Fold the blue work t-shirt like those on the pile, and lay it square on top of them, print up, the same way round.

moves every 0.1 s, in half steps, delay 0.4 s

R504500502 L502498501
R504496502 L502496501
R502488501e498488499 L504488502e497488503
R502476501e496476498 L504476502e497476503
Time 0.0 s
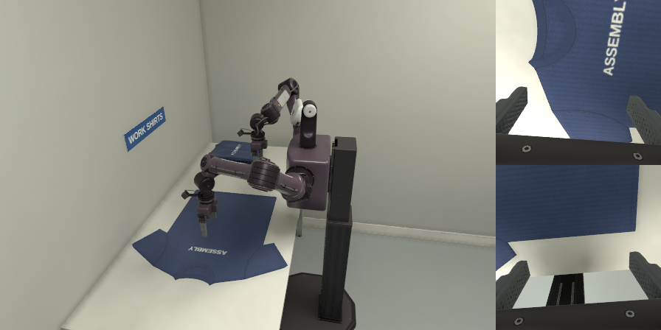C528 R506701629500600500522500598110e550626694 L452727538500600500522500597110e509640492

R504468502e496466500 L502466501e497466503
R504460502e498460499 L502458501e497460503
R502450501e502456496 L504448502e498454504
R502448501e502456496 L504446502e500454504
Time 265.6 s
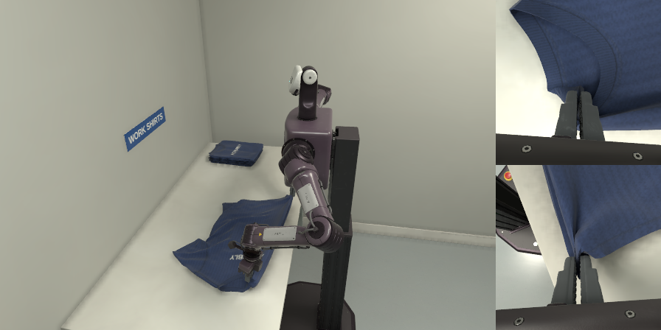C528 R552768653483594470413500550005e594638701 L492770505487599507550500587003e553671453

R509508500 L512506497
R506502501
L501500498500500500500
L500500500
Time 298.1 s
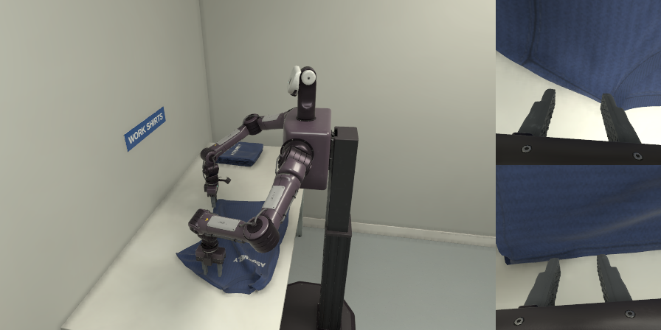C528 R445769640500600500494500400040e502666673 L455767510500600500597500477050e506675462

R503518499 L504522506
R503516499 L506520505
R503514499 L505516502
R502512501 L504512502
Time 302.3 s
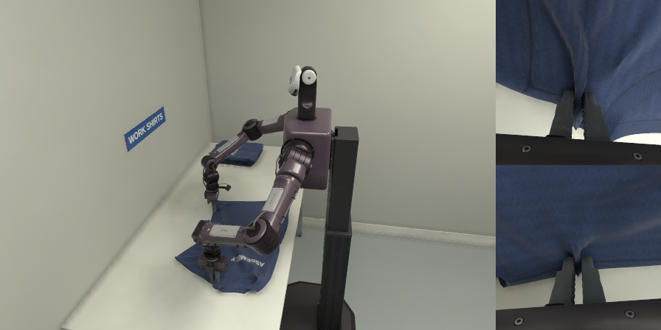C528 R444779639501600500493500400007e501671668 L456779512500600500597500478010e506681465

hold
hold
R504502502502500501537
hold
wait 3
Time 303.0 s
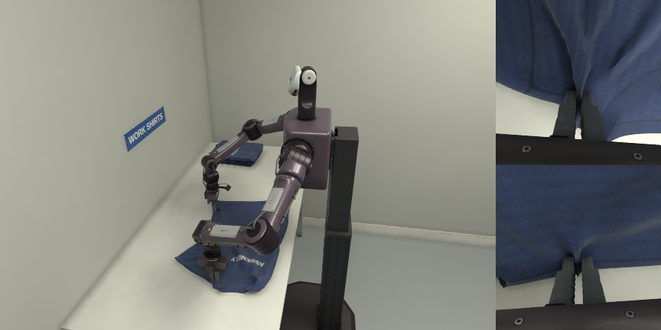C528 R444779639501600500493500400007e501671668 L456779512500600500597500478005e506681465

R502500501
R502500501
hold
hold
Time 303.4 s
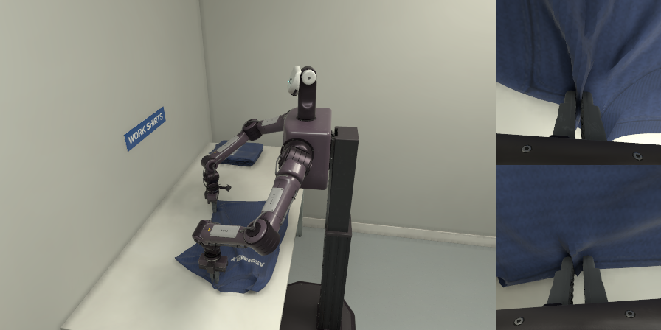C528 R445779639500600500493500400017e501671668 L456779512500600500597500478005e506681465

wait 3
R502498501
R502484501499504502500
R504468502499510502500
R505460502500514500500
R505460502500516500500
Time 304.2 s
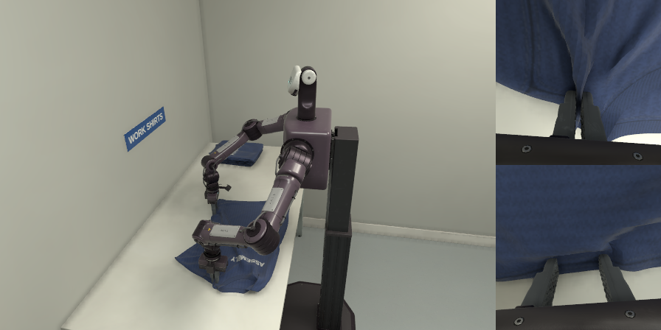C528 R445779639500600500493500400044e501671668 L456779512500600500597500478005e506681465

R506470505500520500500
R508482506500522500500
R511488509500524500500
R513488510500528500500
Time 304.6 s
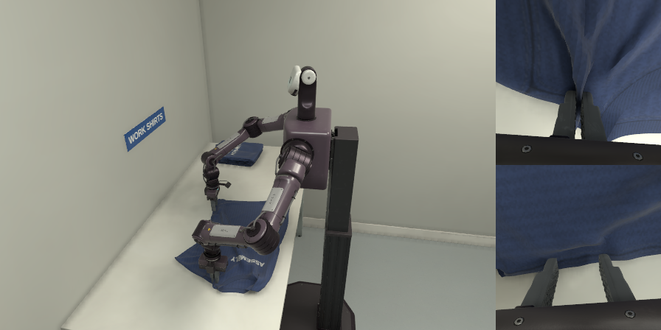C528 R445772639500600500485500401044e502669671 L456779512500600500597500478005e506681465

R514488513500530500500
R518488514498530499500
R519490517498530499500
R518490519500532500500
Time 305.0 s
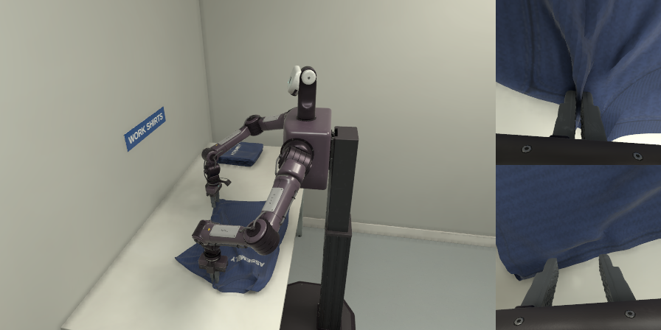C528 R446768641500600500468500405044e504668674 L456779512500600500597500478005e506681465

R518492519500534500500
R520494518500534500500
R520496518500534500500
R520498520500534500500
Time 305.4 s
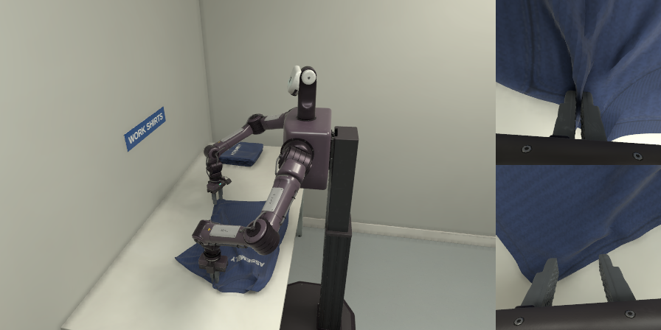C528 R450766644500600500447500415044e507668679 L456779512500600500597500478005e506681465

R519498517500534500500
R517498516500534500500
R517498516500534500500
R517500516500534500500
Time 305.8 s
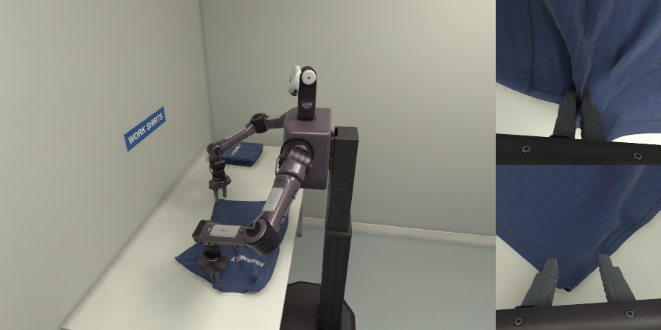C528 R453765648500600500426500432044e512669683 L456779512500600500597500478005e506681465

R518500514500534500500e509500509
R515500515500534500500e511498509 L502502501
R514500513500532500500
R516502514500530500500
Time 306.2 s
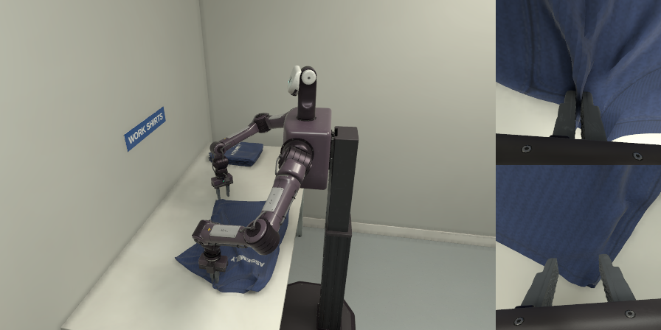C528 R457765651500600500411500454044e516670687 L456779512500600500597500478005e506681465

R516502514500528500500
R514502513500528500500
R512502512500526500500
R511504509500524500500
